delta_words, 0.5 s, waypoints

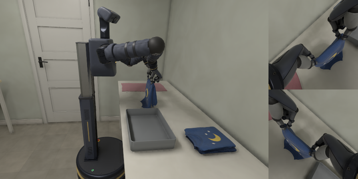R 172 357 1135, -27 96 8, 91 23 35, 0, tips 16 35 125, 17 51 125, 7 45 63, -10 43 56, -22 42 51. L 153 358 1279, -24 96 -14, -97 -23 12, 0, tips 16 -40 125, 16 -55 126, 7 -45 63, -10 -43 56, -22 -42 51. Base. Camera 592, 1 35 94, 100 -4 0

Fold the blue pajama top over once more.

R right 50 down 26 away 7 tipaway 1 tipright 3t503535484i506468482m500500500r500499501l500499501 L right 50 down 26 away 7 tipright 4 open 1t503466483i506534482m500501501r500500500l501501501 B500500500
